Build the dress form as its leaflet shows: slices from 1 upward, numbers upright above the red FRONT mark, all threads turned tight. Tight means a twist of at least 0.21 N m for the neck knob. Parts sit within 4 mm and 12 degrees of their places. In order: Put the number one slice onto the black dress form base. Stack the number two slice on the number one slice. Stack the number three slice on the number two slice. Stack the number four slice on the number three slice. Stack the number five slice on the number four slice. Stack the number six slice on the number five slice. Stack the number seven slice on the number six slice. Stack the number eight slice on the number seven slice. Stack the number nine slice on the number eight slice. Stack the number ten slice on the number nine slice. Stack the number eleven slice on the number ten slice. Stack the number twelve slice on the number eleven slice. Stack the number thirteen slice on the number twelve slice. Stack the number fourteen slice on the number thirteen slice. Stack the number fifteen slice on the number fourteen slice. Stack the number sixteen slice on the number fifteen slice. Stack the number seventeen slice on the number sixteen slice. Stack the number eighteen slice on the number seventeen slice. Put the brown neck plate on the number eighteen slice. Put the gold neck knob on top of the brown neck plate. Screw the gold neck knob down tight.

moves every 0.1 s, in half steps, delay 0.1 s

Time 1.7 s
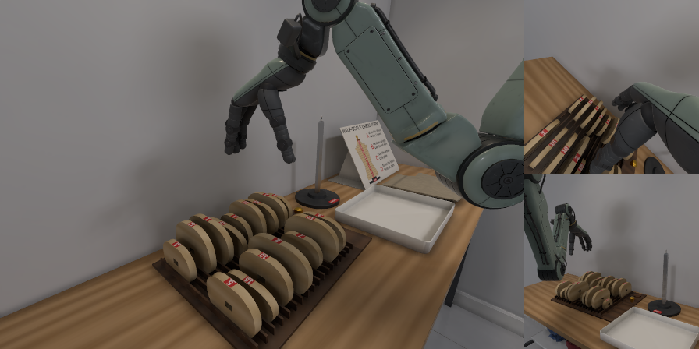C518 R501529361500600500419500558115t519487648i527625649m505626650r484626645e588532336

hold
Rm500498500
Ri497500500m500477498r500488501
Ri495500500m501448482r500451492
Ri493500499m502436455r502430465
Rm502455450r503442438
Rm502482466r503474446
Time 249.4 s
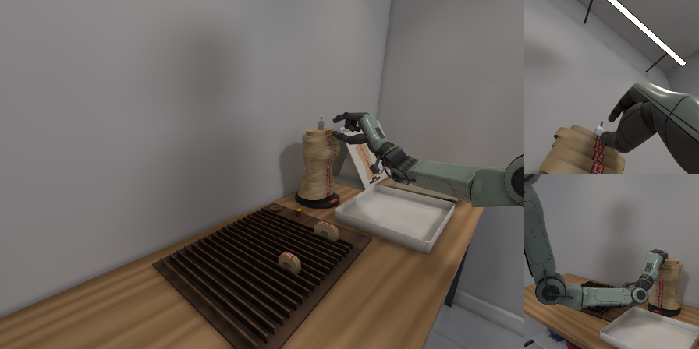C518 R568532463429506570498400507013t519533649i520579650m508552590r487549580e625540342

R499508482492490466500t500489500i499510500
R493512476490490465500t500489500i499511500
R489516472488492465500t501489500i500511500
R486516466488494465500t500489500i500511500
R483518463486494466500t500489500i500511500
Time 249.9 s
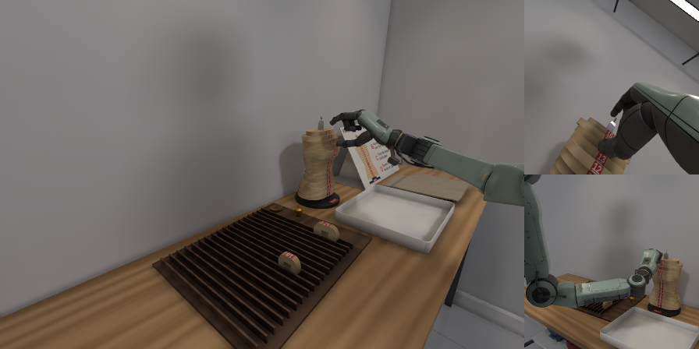C518 R567537456430536562465408515038t519517649i519596650m508552590r487549580e626540335

R482520462486494466500t500489500i500511500
R479524459485496465500t500491500i500508500
R478526457485498465500
R478526455483498466500
R478528455483498466500
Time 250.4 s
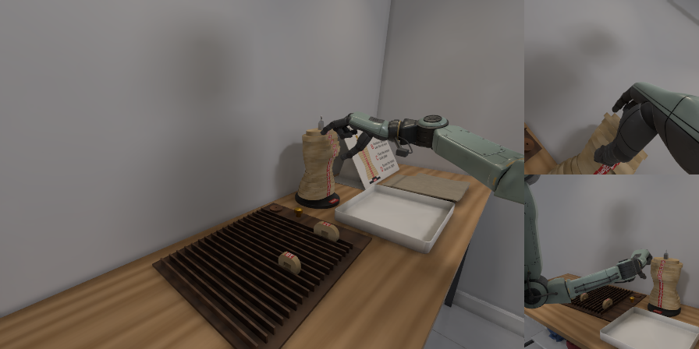C518 R562544444445566552437427525058t519503649i519609650m508552590r487549580e627540327

R476530453483500466500
R476534453483502466500
R476534453486504466500
R475536452486506466500
R476538450486508466500
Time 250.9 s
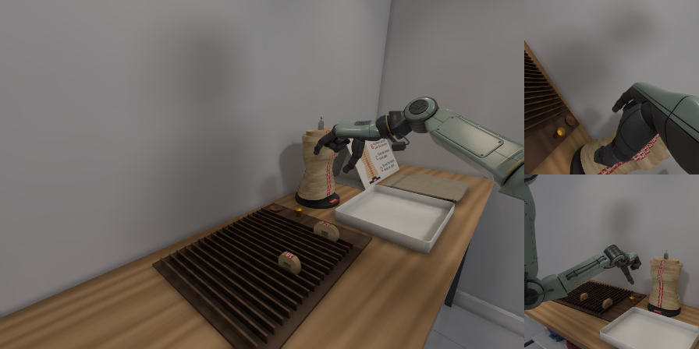C518 R556554431472586541418456536059t519503649i519609650m508552590r487549580e629540323

R478540449489508466500
R476542448490510465500
R478544449493512467500
R478542449497514469500
R481542449502516470500
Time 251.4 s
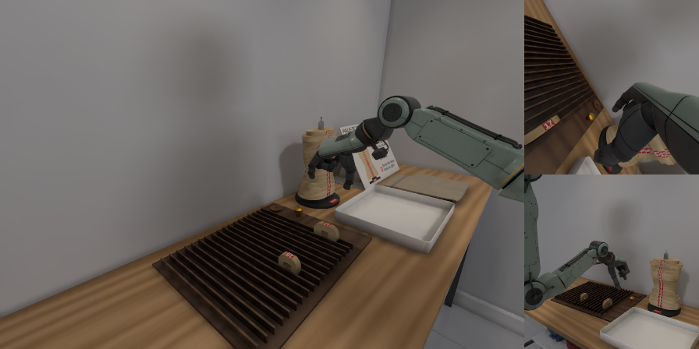C518 R551568415508593534414490549059t519503649i519609650m508552590r487549580e631540324

R479540450506516472500
R481542452509516475500
R482542453514516477500
R485542453520516480500
R486544452524516482500
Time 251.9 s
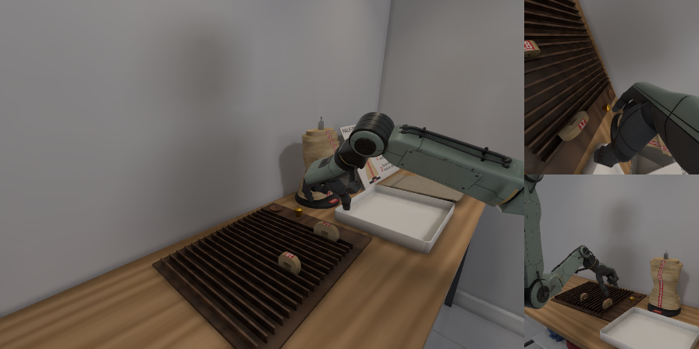C518 R547578403533585540421502561059t519503649i519609650m508552590r487549580e631540327

R489542460523512486500
R493534482
R499526496501502499500
R500516500
R500506500
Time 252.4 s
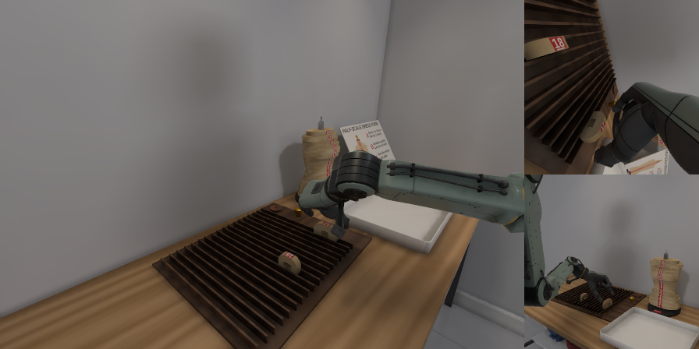C518 R546586397543576548426500567059t519503649i519609650m508552590r487549580e629540328

hold
R500500500
hold
hold
R500512500
R501522499500498497500
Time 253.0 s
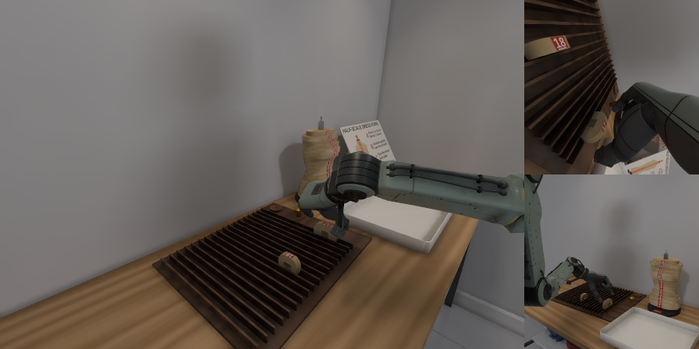C518 R546587397543577547426500567059t519503649i519609650m508552590r487549580e629540328

R500524497
R499524499
R500526500
R500526500
R500520500
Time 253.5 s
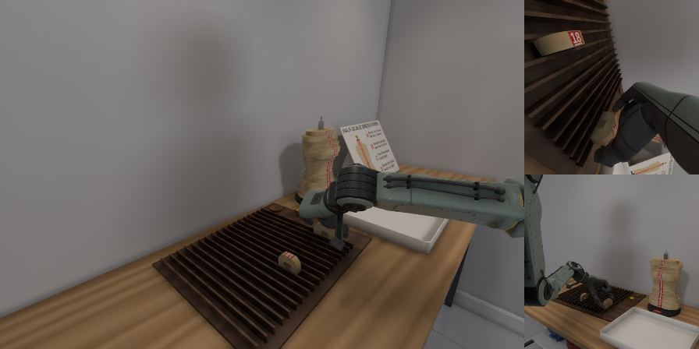C518 R546594396544576548425501567059t519503649i519609650m508552590r487549580e628540328

R500514500
hold
hold
hold
Rt500503500i500497500
Rt500507500i500494500
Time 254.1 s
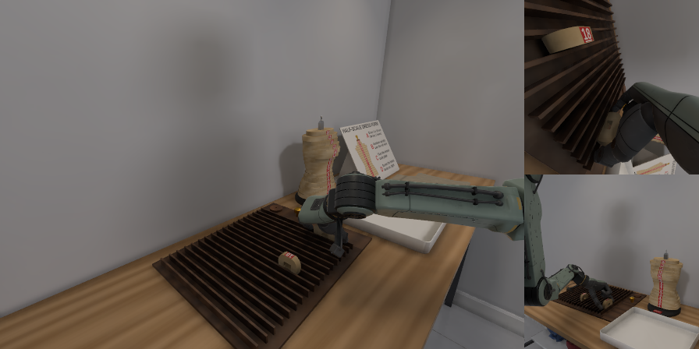C518 R546597396544576548425501567059t519503649i519609650m508552590r487549580e628540329

Rt500510500i500491500
Rt500511500i500490500
Rt500505500i500495500
Rt501504500i501495500m500500499r500500499
Rt501512499i501487499m500500496r500500496
Rt501520498i502480498
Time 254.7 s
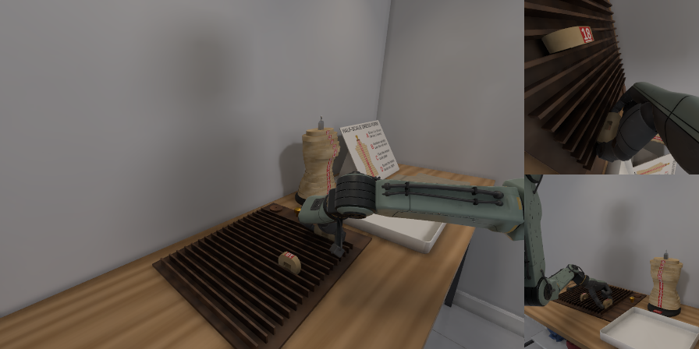C518 R546597396544576548425501567044t519513649i520599650m508552589r487549579e628540328

R500496500m500500496r500500496
R500488500t501522497i502478497m500500496r500500497
R500476500m500500496r500500497
R500462500m500500496r500500497
R500452503499502501500m500500496r500501497
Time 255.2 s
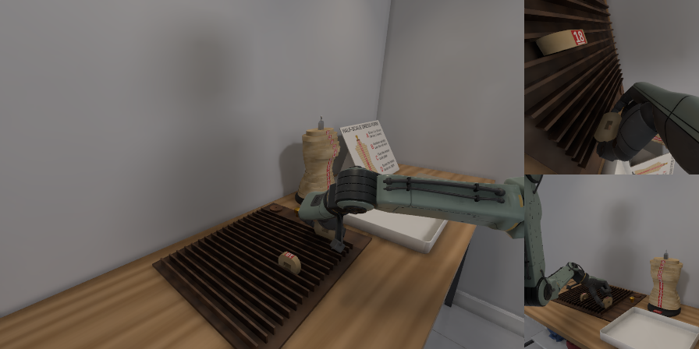C518 R546592396544576548425501566042t520514649i519598650m508552582r487549573e629540328

R497450508499504504500
R494450514499506507500m500500496r500501497
R491448520500508508500
R490448524500510511500
R488450528498512516500m500502499r500501498
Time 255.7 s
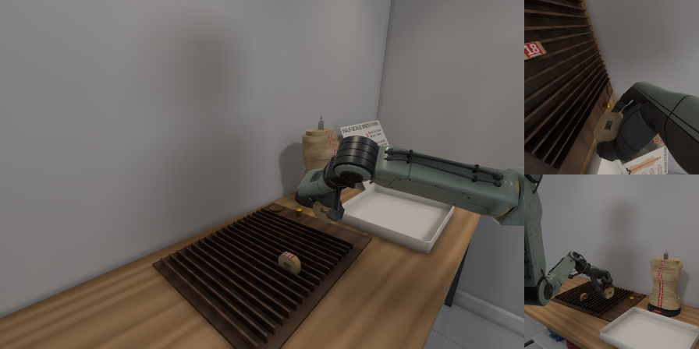C518 R544579400541580545429497570042t520514649i519598650m508552577r487550569e627540329

R490450532498514518500
R488450537500516520500
R488450540498518521500
R490450541497520523500
R490452544498520524500
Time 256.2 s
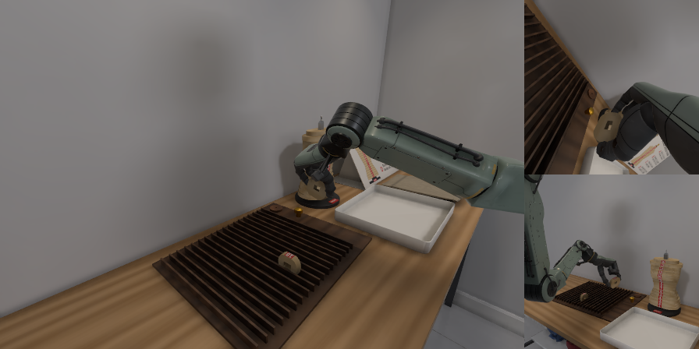C518 R541564410530588536444485581043t520514649i519598650m508554576r487551567e619540332

R490452547500520525500
R493454547498522527500
R494456548498522530500
R494456551498524530500
R495456549498524530500
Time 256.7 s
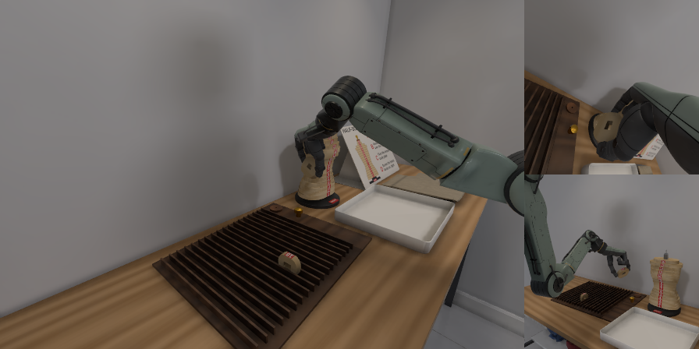C518 R538552423512595530468475591043t520514649i519598650m508554576r487551567e612539338

R497458551500522528500
R498460549500522528500
R498460549500522531500
R501462550500522531500
R502464548501524530500t500521498r500501500
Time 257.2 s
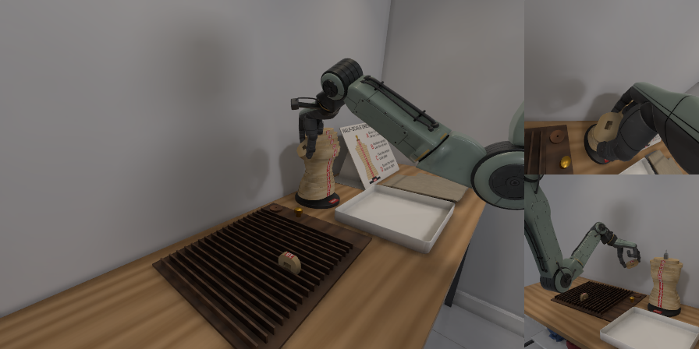C518 R536542436493596528493472596043t520514649i519598650m508554576r487551567e607537344

R505464548501524530500
R507462547501522530500
R511462545501522530500
R515462547504522530500
R519462545504524530500
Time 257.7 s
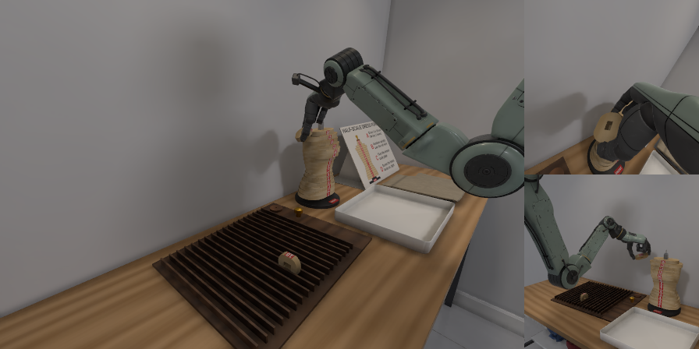C518 R537531449472590532522473594044t519514649i519598650m508554576r487552567e603535351

R522460543503524528500
R528460540503524528500
R532464538504524527500
R535464538504524527500
R539468537503524528500
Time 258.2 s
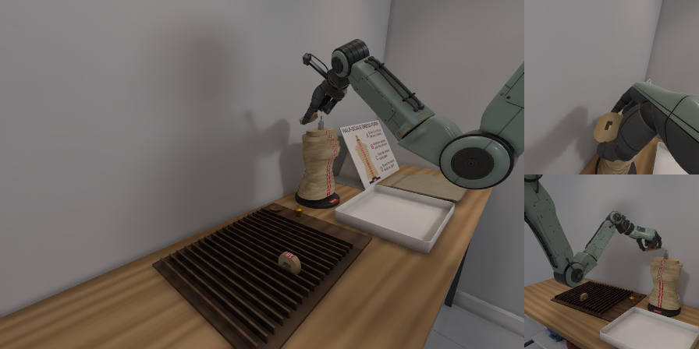C518 R545519462456578544551482584044t519514649i519598650m508554576r487552567e603533357

R542476537503524528500
R542486534501522527500
R541496533500520523500
R535504527501516518500
R525512520500510514500
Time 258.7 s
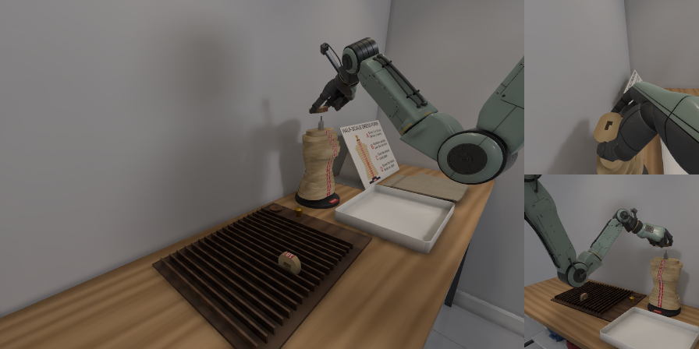C518 R555516472448567553568495573044t518514649i519598650m508554576r487552567e605533360

R515512513499506510500
R507508507500504506500
R503504503
hold
hold
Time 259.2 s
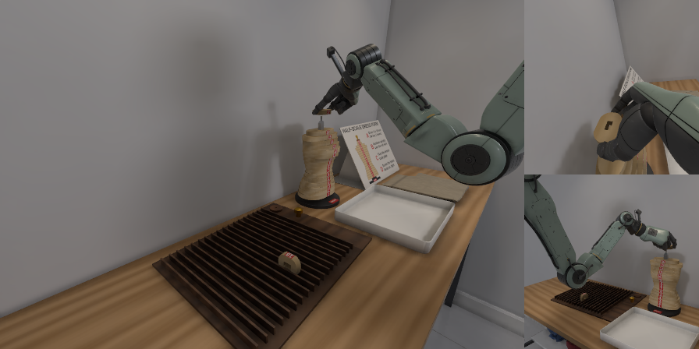C518 R558518474446564555572500570044t518514649i519598650m508554576r487552567e607533360

R500504503499500501500
R500510503500500503500
R500518503
R500526500
R500528500
R500528500
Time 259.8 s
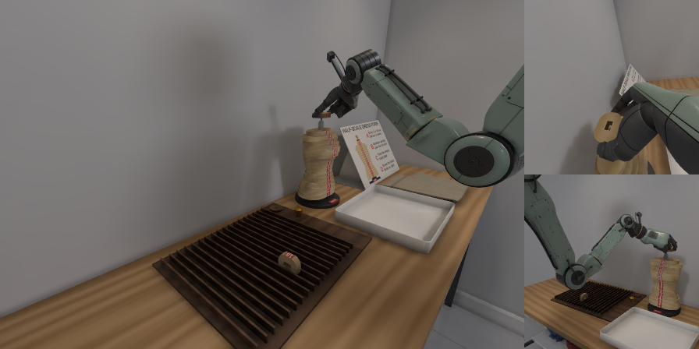C518 R558522475446563555572501570044t518514649i519598650m508554576r487552567e608534358

R500528500
R500528500
R501528499
R501526499
R500520500t502522498
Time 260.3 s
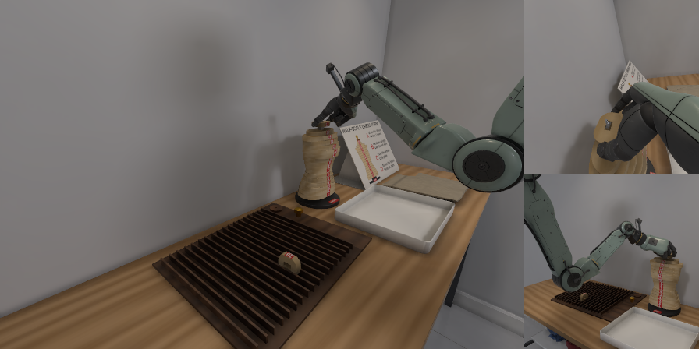C518 R558529475446563555572501570044t518513649i519598650m508554576r487552567e610535355

R500510500
R500504500
hold
hold
Rt500511499i501489499
Rt499500500i500500501
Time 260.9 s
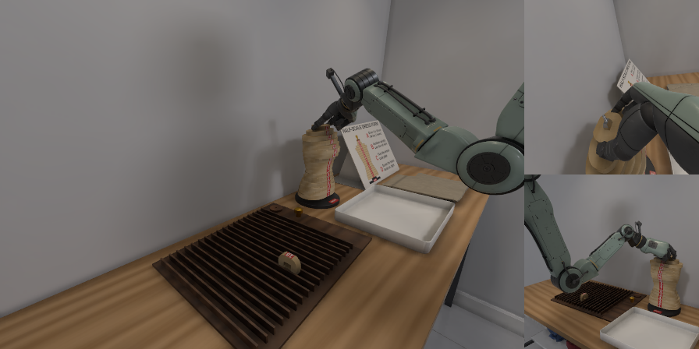C518 R558532475445563555572501570044t520513649i519598650m508554576r487552567e611536354

Rt500499500i500501500
hold
Rt500499500i500501500
hold
Rt499495500i499505500m500500501r500500501
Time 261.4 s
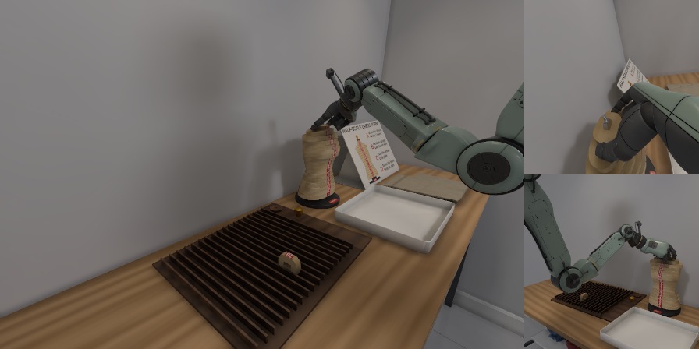C518 R558532475446563555572501570047t520511649i520600650m508554576r487552567e611536354

Rt499492500i499509500m500499506r500498505
Rt499492500i499510500m500498509r500497508
Rt499494499i500508499m500498509r500497508
R501500499i500505499m500500507r500499506
R503496497t499505500i500496500r500500504
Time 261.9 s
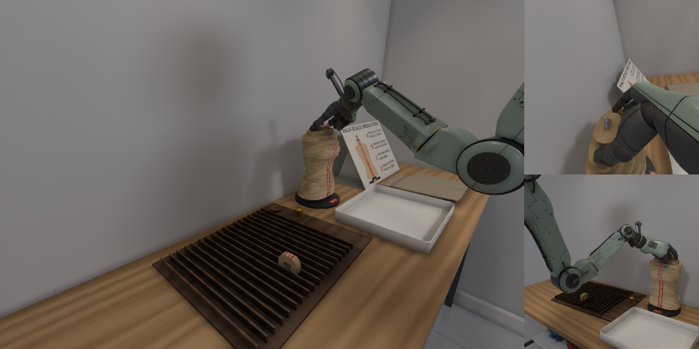C518 R558532475446563555572501570059t520502649i520610650m508552586r487548576e611536354

R506488494t500515501i500485501m500500499r500501499
R509480492t500502500i500497500m500500501r500500502
R511472489t500497500i500503500
R516464485
R514468486m500500501
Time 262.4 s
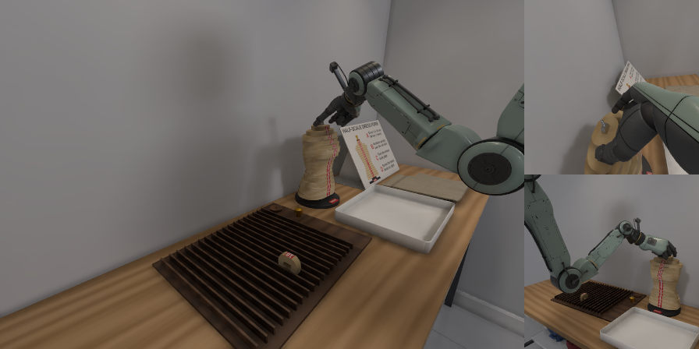C518 R560527472446563555572501570054t519506649i520606650m508552589r487548580e611536354

hold
hold
hold
hold
R493500484500496497500t500503500i500497500
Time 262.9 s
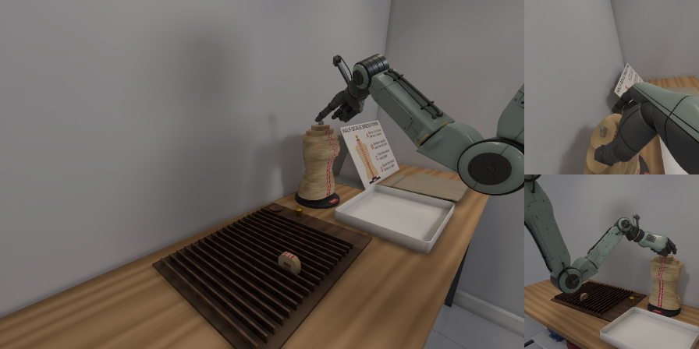C518 R561524471446563555572501570055t519505649i520607650m508552590r487548580e611536354

R485500465500492492500t500505500i500496500
R474502447500490486500i500496500
R465504436499486482500t500504500i500496500
R458506429500484477500r500500499
R454512422500480477500t500509500i500491500m500500497r500500497
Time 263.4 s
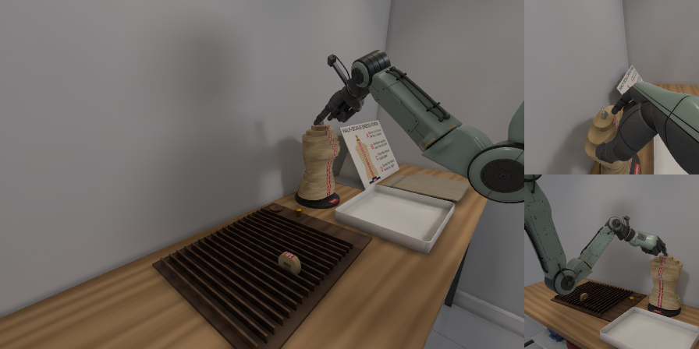C518 R555525458449570550564493576047t519511649i520601650m508552590r487548580e612537349

R450514418500478475500t500501500i500499500m500500501r499500500
R450516415500476472500m500500501r500500501
R450520415497474472500
R450522415497474472500
R451524416500474472500
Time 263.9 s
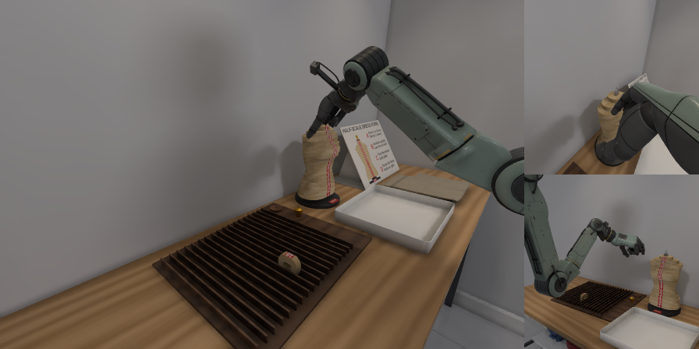C518 R542530435459582541543478587045t519512649i520600650m508552590r487548580e613539340

R454526419499474473500
R458530421497474472500
R461532423499474470500
R462534428500474472500
R467536429499474473500
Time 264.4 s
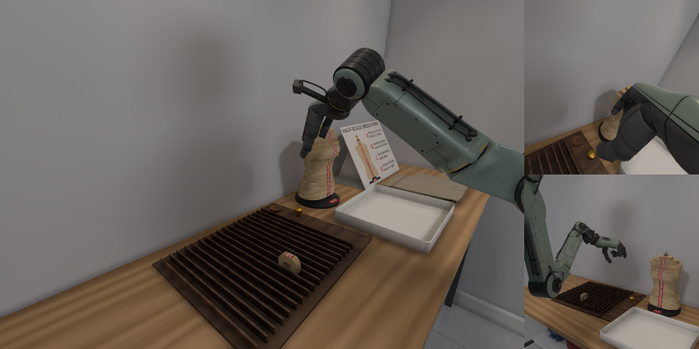C518 R531538413474591533514469594045t519512649i520600650m508552590r487548580e614539335

R469538432497474472500
R471540433499474470500
R472542438499476470500
R475542440499476470500
R478542443499476470500
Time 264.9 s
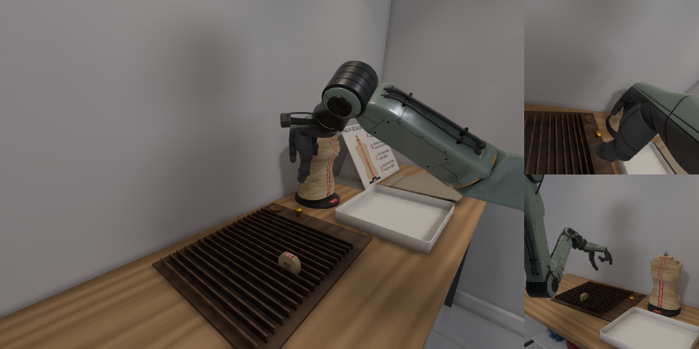C518 R524549394493595530484470594045t519512649i520600650m508552590r487548580e614539332

R479544445500476472500
R481544446500476472500
R482544450499476470500
R483546452499476470500
R486548455500478472500
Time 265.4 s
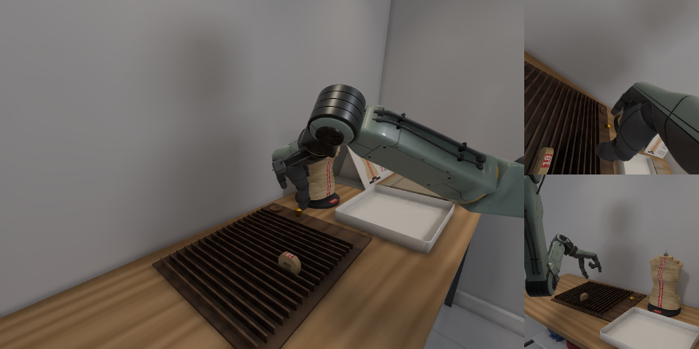C518 R520561380514594531455478587045t519512649i520600650m508552590r487548580e611539330

R488546459502478473500
R489544463502478473500
R490544465500480475500
R492544469500482477500
R493544473500484480500
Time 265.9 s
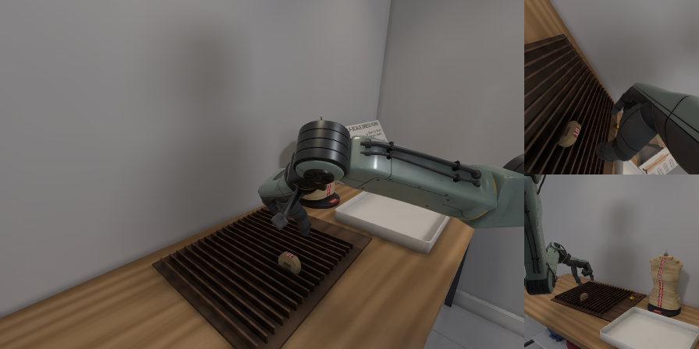C518 R517573369531587538435491575045t519512649i520600650m508552590r487548580e608539329

R495542477500486483500
R496540482500488486500
R496538487500492489500
R499534493
R500528497500498500500
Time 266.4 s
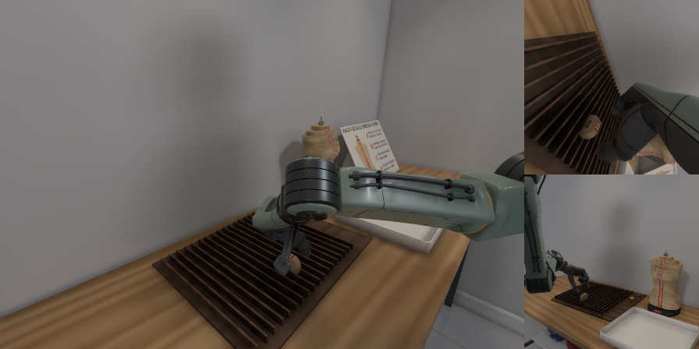C518 R516584364539582543426500567045t519512649i520600650m508552590r487548580e605538328

R500518500499498501500
R500510500
hold
hold
hold
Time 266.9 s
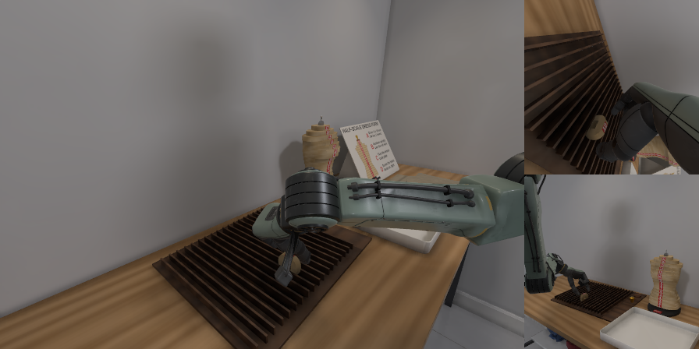C518 R516588364538582542426500567045t519512649i520600650m508552590r487548580e605538328

R501510499
R503522497
R501524499
R500520500
R500522500
